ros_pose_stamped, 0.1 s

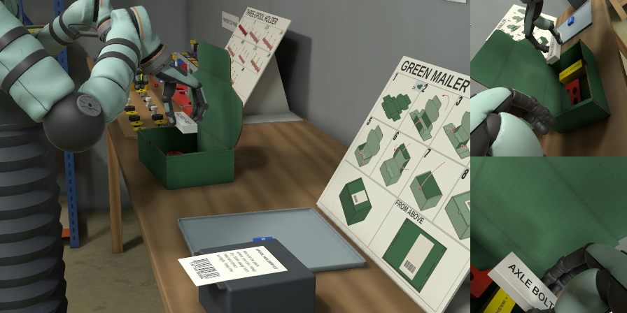R 413 -56 125, 0 0 -100, 99 13 0, 23, tips 13 20 104, 18 55 105, 3 56 105. L 319 193 148, 9 -5 -99, -65 76 -10, 40, tips 13 -13 104, 18 -65 105, 4 -66 106. Base. Camera 284 -1376 446, 16 94 -29, 99 -17 0
right_pose: {position: {x: 0.4126, y: -0.0558, z: 0.1250}, orientation: {x: 0.659, y: 0.752, z: -0.001, w: 0.002}}
right_gripper: {position: 0.0235}
right_thumb: {thumb_x: 0.0127, thumb_y: 0.0197, thumb_z: 0.1045}
right_index: {index_x: 0.0177, index_y: 0.0555, index_z: 0.1052}
right_middle: {middle_x: 0.0032, middle_y: 0.0562, middle_z: 0.1049}
left_pose: {position: {x: 0.3189, y: 0.1926, z: 0.1484}, orientation: {x: -0.347, y: 0.936, z: -0.041, w: 0.036}}
left_gripper: {position: 0.0402}
left_thumb: {thumb_x: 0.0133, thumb_y: -0.0128, thumb_z: 0.1042}
left_index: {index_x: 0.0179, index_y: -0.0653, index_z: 0.1051}
left_middle: {middle_x: 0.0036, middle_y: -0.0658, middle_z: 0.1055}
base: {forward: 0.0000, left: 0.0000, turn_left: 0.000}

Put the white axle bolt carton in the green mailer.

right_pose: {position: {x: 0.4142, y: 0.0071, z: 0.1195}, orientation: {x: 0.646, y: 0.763, z: 0.002, w: 0.000}}
right_gripper: {position: 0.0087}
right_thumb: {thumb_x: 0.0137, thumb_y: 0.0305, thumb_z: 0.1023}
right_index: {index_x: 0.0174, index_y: 0.0480, index_z: 0.1033}
right_middle: {middle_x: 0.0033, middle_y: 0.0529, middle_z: 0.1039}
left_pose: {position: {x: 0.3188, y: 0.1930, z: 0.1483}, orientation: {x: -0.347, y: 0.936, z: -0.041, w: 0.036}}
left_thumb: {thumb_x: 0.0132, thumb_y: -0.0124, thumb_z: 0.1043}
left_index: {index_x: 0.0173, index_y: -0.0653, index_z: 0.1050}
